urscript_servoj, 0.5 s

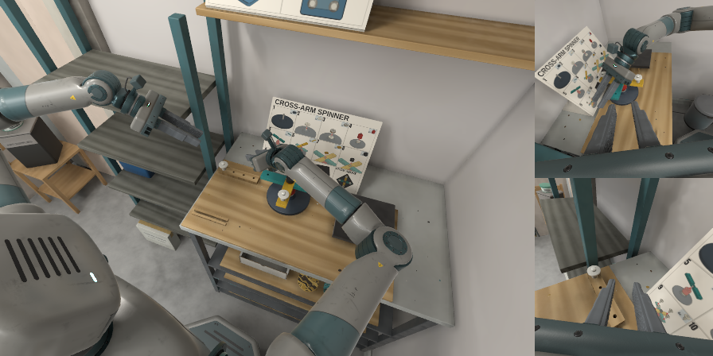R joints 78 21 -79 95 -112 46 14, 703 132 148, 37 70 -61, 89 -46 0, 32. L joints 130 72 -113 124 -59 46 -16, 535 222 328, 37 -70 -62, -88 -47 0, 28. Torso joints 694. Camera 119 -234 851, 56 29 -77, 48 -88 2
servoj([1.3567, 0.3611, -1.3705, 1.6639, -1.9609, 0.8094, 0.2466]) # right
rq_move(191) # right
servoj([2.2755, 1.2617, -1.9726, 2.1706, -1.0321, 0.7955, -0.2765]) # left
rq_move(199) # left
set_torso([0.694])

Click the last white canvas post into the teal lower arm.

servoj([1.3325, 0.1866, -1.4159, 1.5956, -2.0166, 0.7898, 0.2669]) # right
servoj([2.2759, 1.2600, -1.9727, 2.1715, -1.0331, 0.7941, -0.2743]) # left
